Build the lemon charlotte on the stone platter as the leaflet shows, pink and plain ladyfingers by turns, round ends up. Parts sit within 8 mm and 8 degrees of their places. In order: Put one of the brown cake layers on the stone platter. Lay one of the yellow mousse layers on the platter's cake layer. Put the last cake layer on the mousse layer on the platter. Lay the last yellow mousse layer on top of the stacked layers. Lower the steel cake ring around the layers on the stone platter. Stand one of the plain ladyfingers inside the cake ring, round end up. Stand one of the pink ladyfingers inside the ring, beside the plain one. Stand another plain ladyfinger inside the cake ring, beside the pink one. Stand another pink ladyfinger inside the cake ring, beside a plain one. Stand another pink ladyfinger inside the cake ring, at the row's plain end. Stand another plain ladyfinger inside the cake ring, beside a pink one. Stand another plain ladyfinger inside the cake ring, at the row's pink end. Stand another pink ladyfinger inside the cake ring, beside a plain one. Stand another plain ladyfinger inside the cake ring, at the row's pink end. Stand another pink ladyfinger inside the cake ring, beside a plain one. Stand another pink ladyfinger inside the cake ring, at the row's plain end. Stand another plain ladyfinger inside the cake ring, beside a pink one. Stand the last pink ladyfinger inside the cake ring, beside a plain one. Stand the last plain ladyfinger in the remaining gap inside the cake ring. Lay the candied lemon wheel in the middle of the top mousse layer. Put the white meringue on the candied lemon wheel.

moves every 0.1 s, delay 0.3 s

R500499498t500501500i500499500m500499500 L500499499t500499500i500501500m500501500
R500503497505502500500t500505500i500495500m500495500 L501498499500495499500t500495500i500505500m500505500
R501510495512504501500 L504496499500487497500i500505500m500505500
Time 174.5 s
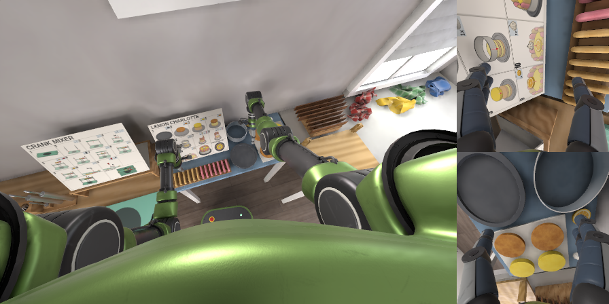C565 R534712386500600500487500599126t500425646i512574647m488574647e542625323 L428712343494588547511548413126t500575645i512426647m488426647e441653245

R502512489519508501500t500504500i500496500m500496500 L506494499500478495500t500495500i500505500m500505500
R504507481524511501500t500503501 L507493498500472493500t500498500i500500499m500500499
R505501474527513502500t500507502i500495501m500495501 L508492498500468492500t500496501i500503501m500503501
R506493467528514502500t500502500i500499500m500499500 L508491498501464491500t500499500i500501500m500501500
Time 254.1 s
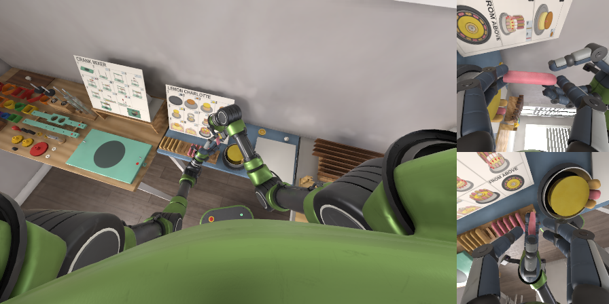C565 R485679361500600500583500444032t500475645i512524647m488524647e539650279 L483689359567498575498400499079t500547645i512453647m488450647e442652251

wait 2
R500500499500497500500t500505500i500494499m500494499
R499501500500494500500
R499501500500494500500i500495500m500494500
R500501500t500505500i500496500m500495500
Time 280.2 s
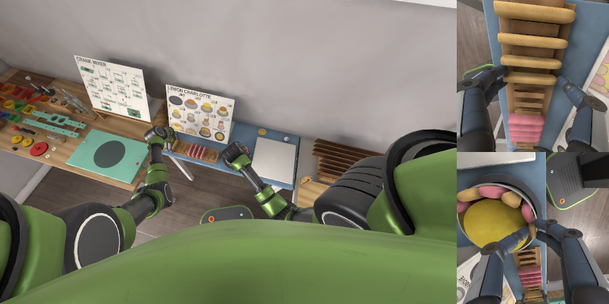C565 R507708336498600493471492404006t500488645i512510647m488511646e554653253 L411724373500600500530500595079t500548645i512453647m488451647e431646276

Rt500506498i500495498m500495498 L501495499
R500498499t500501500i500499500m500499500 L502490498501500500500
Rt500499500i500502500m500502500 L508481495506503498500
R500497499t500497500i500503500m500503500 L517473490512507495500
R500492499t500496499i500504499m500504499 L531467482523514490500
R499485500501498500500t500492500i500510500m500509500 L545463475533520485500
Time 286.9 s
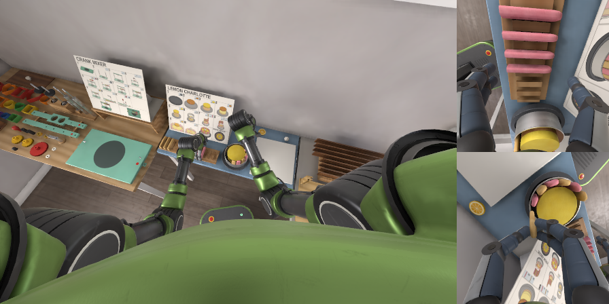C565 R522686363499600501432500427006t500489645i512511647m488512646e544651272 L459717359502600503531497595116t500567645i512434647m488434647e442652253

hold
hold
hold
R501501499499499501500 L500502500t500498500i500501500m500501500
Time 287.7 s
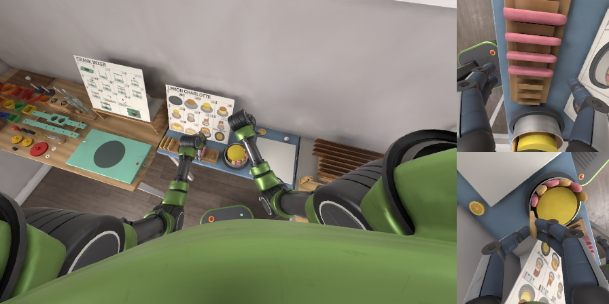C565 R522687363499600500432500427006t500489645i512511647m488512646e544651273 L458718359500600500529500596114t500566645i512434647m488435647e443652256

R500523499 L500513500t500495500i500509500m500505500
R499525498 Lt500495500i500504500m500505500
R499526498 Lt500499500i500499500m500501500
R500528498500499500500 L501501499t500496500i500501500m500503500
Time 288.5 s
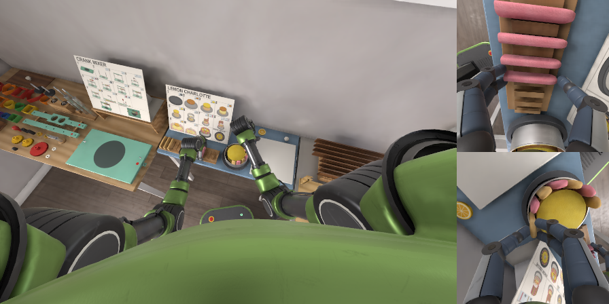C565 R522698363497600497435496424006t500489645i512511647m488512646e545652271 L458724359500600500529500596082t500549645i512450647m488451647e443652258

R500512499
Li500503500m500504500
hold
hold
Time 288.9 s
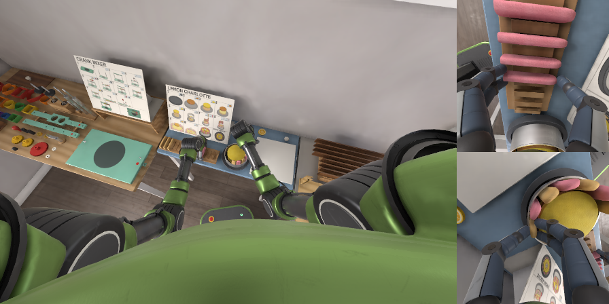C565 R522707363497600497436496424006t500489645i512511646m488512646e545652271 L458724359500600500529500596079t500548645i512451647m488451647e443652258

hold
R500499499t500505498i500495498m500495498 L500495499
Rt500500501i500499500m500499500 L500489498501501500500
Rt500499500i500501500m500502500 L502478496507504498500
R501498499t500498500i500503500m500503500 L503470494515509495500
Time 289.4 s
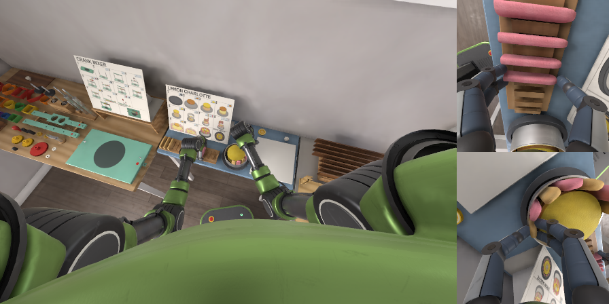C565 R522708363497600497436496424006t500489645i512511646m488512646e545652271 L458724359500600500529500596079t500548645i512451647m488452647e443652258

R501495499t500497500i500504500m500504500 L505467490524514490500
R500489498t500491500i500508500m500508500 L506466488530518487500m500502500
R493478497501494500500t500489500i500510500m500509500 L505468486533520484500
R483468495501487500500 L505469487534520482500
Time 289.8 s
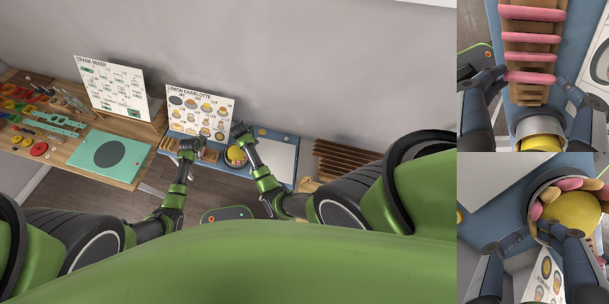C565 R522708363497600497436496424010t500487645i512514647m488514646e545652271 L459718358503600508534491594079t500548645i512451647m488452647e442652253

R470462493501475499500 L504469488534520479500
R457459490501466499500m500502500 L504469490534520476500
R447458487501457499500 L505466490535522471500
R439456485501450499500 L505462490537525466500
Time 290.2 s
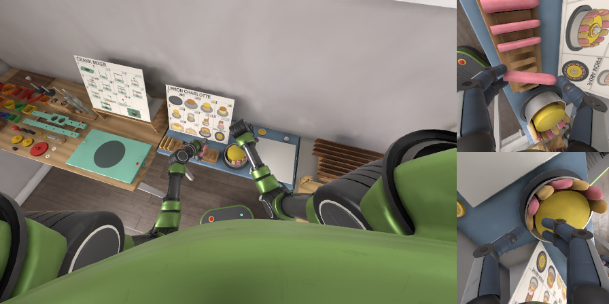C565 R519702363497600498441496419030t500476645i512523647m488522646e545652271 L462709355524590536548457576079t500547645i512451647m488452647e441653238

R436454484502447500500 L506458489538527460500
R434454484502446500500 L506456489537528456500
R442459486502452501500 L509460493532525457500
R453467488502461501500 L516466498525522463500
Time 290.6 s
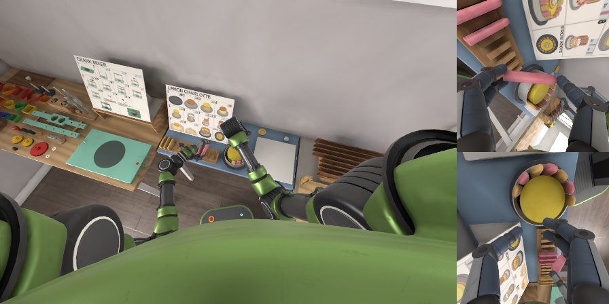C565 R506691360499600498475498403032t500475645i512524647m488524646e543652270 L464701352554567551547426549079t500547645i512451647m488452647e443652234

R469478492501473501500 L525476504517516473500
R483487494 L534485510
L535492512
R499497498 L531496511501502497500
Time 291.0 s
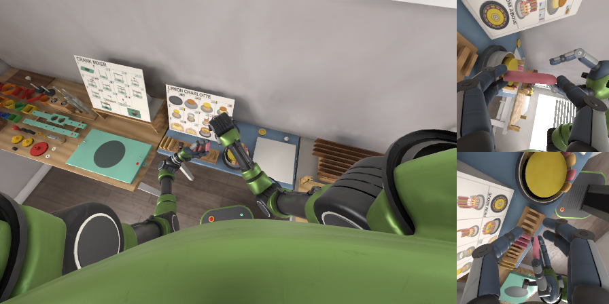C565 R488678356500600500527500404032t500475645i512524647m488524646e540651273 L469688350587518546516402509079t500547645i512451647m488452647e440653250

L522498507
hold
hold
hold
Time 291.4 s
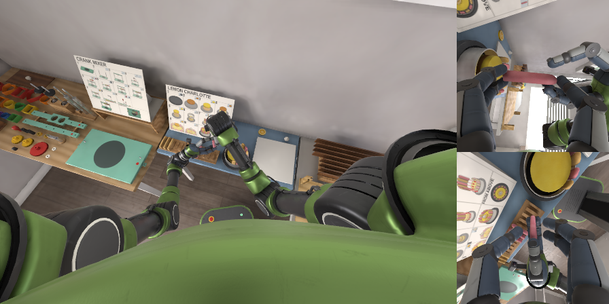C565 R483675354500600500539500408032t500475645i512524647m488524646e538651273 L478684352592503540502400501079t500547645i512451647m488452647e439651259

hold
hold
hold
hold
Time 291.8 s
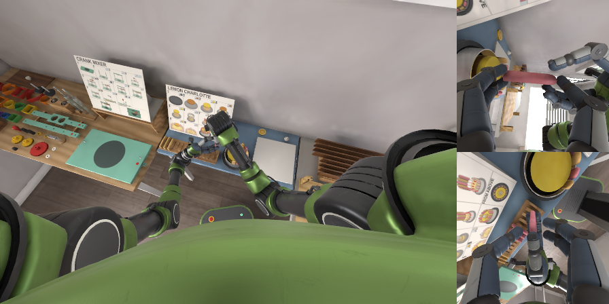C565 R483675354500600500539500408032t500475645i512524647m488524646e538650274 L481684354592502540502400501079t500547645i512451647m488452647e439651261

Rt500501500i500499500m500499500
R501500499t500505500i500495500m500495500
R502500499
Rt500505500i500495500m500495500
Rt500505500i500495500m500495500
R501500499t500505500i500495500m500495500
Rt500505500i500495500m500495500
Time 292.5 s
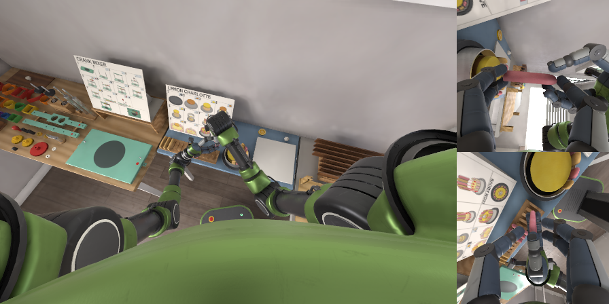C565 R483675354500600500539500408025t500479645i512521647m488521646e538651274 L481684354592502540502400501079t500547645i512451647m488452647e439651261

Rt500505500i500495500m500495500
Rt500505500i500495500m500495500
Rt500505500i500495500m500495500
Rt500499500i500494500m500499500
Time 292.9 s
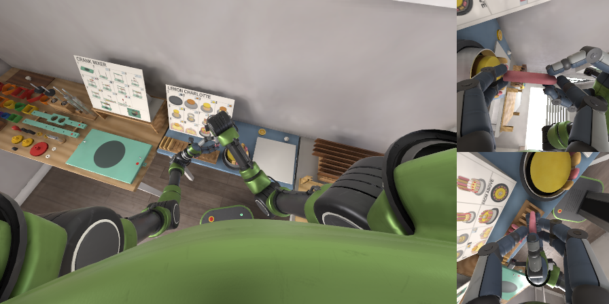C565 R483675355500600500539500408016t500483645i512516647m488516647e539651274 L481684354592502540502400501079t500547645i512451647m488452647e439651261

Rt500504499i500497499m500497499
Rt500509496i500494497m500494497
Rt500513494i500493496m500491496
Rt500510496i500494497m500493497
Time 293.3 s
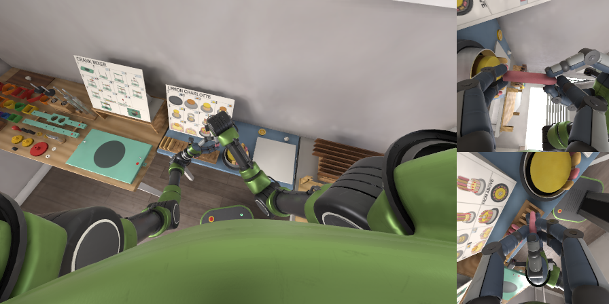C565 R484675355500600500539500408008t500487646i512512647m488512647e539651274 L481684354592502540502400501079t500547645i512451647m488452646e439651261

Ri500493497m500493497
Ri500492497m500492497
Rt500510496 Lt500498500i500502500
L500500499t500499500i500501500m500501500
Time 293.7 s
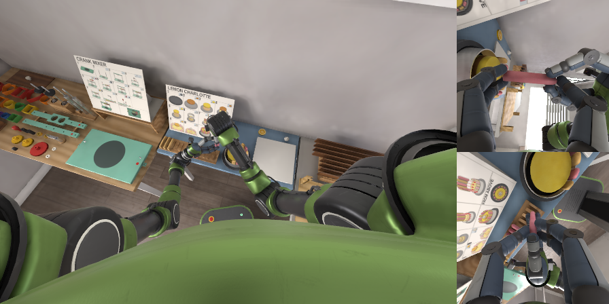C565 R484675355500600500539500408006t500488645i512511647m488511646e539651274 L481684354592502540502400501079t500547645i512451647m488452646e439651261

L498500498t500501500i500499500m500499500
R501499499t500511496 L493500496t500502500i500498500m500497500
R503499500i500491497m500491497 L485501495499499502500t500503500i500496500m500496500
R508500502500502500500 L470506497496495509500t500504500i500495500m500495500
R516502505500506500500t500511495 L456511501492490517500t500513500i500488500m500489500
R530505511500516500500i500490496m500490496 L443519508485483526500t500517500i500485500m500486500
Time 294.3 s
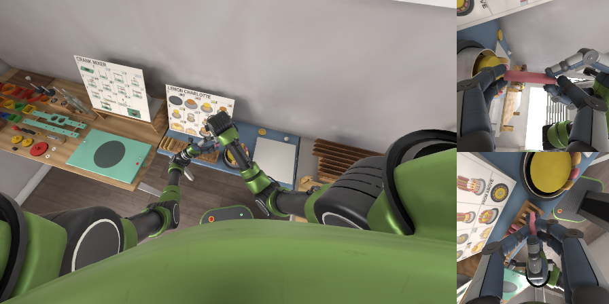C565 R483675354500600500539500408006t500488645i512511647m488511646e539651273 L480684353592502540502400501082t500549645i512450647m488450647e439651261

R544509515500526499500 L434525514480478533500i500489500m500488500
R556513520500536499500 L429530520474475536500t500507500
R561516522500541499500 L426531523471474537500
R561519522500542499500t500512495m500489496 L425532524467473536500
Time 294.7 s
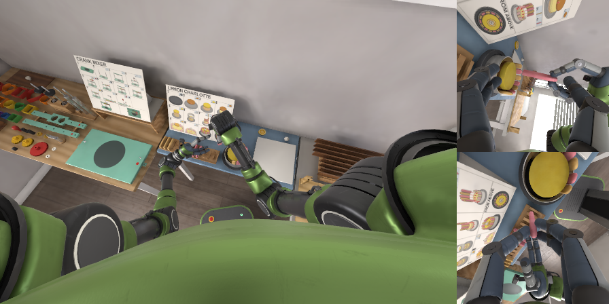C565 R487676356500600500534500406006t500489645i512511647m488512647e540651273 L469687354587517546515402508103t500560646i512439647m488441647e438652254

R555521520500539499500i500489496 L424532525465472535500
R541520514500529499500 L424532526463472532500
R526518508500519499500 L424532528462472530500
R514512504 L425532528460473526500
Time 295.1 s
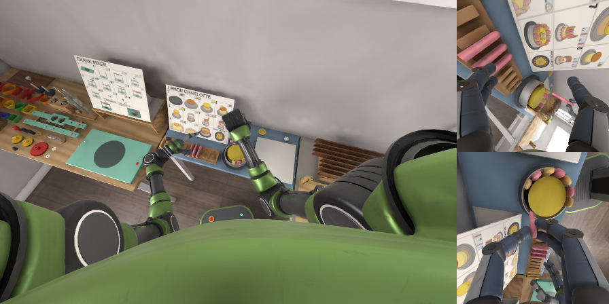C565 R507681363500600499490499401006t500489645i512511647m488512647e542651273 L444700362555566552546425547116t500567646i512434647m488434647e439653248

L428531528460474523500
L439525524465478518500
R501500499 L453519519472482514500
L472511511482489509500
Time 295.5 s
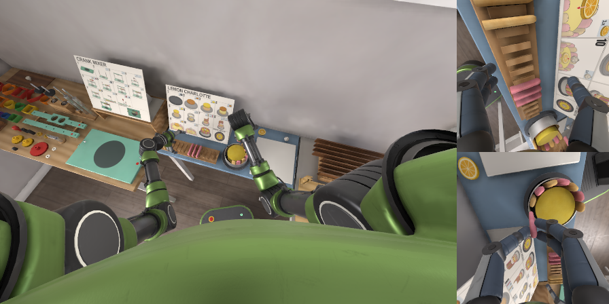C565 R515686366500600499469499405006t500489645i512511647m488511647e544651273 L420711370518594528544467583116t500567646i512434647m488434647e435652257

hold
L496500501
hold
hold
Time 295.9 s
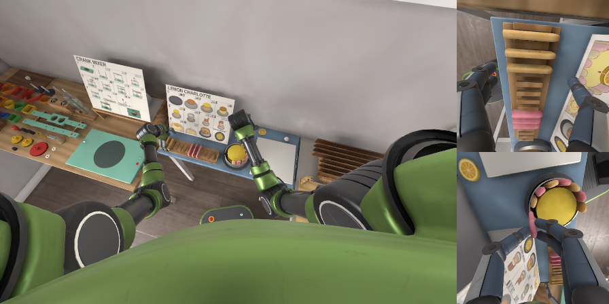C565 R516687366501600499469499405006t500489645i512511647m488511647e544651273 L406718375501600502531498595116t500567646i512434647m488434647e429646276

hold
hold
hold
R501501500499499501500 L501503499t500496500i500503500m500504500
